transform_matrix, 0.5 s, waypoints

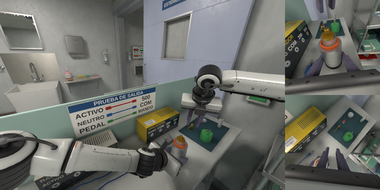R 483 -372 1060, 30 -24 -92, -61 -79 0, 28. L 453 -291 915, 33 -76 -56, -92 -40 0, 67. Base. Camera 159 -27 1368, 89 -27 -38, -29 -96 0
right matrix: 0.734 -0.608 0.302 0.483 -0.561 -0.794 -0.236 -0.372 0.383 0.004 -0.924 1.060; gripper: 0.028
left matrix: 0.229 -0.916 0.330 0.453 -0.514 -0.402 -0.758 -0.291 0.827 0.004 -0.563 0.915; gripper: 0.067
base: 0.000 0.000 0.000

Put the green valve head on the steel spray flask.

right matrix: 0.769 -0.629 0.113 0.505 -0.622 -0.777 -0.097 -0.472 0.149 0.004 -0.989 1.010; gripper: 0.074
left matrix: 0.227 -0.915 0.334 0.453 -0.519 -0.404 -0.753 -0.290 0.824 -0.003 -0.566 0.915; gripper: 0.060
